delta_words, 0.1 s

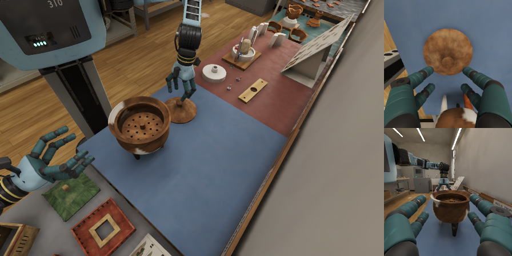R -262 429 240, 68 -9 72, 73 -2 -69, 78, tips 18 -47 131, 19 47 132, -19 47 131, -19 -46 131. L -7 524 557, -11 99 -12, 75 0 -66, 52, tips 18 34 131, 19 -34 131, -19 -34 131, -19 34 131. Camera 1436, 7 81 59, 100 -8 0

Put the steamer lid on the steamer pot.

R right 0 open 1t500501500i500500500m500500500r500500501 L left 5 down 33 near 6 tipaway 0 open 1i500500500m500500500r500500500
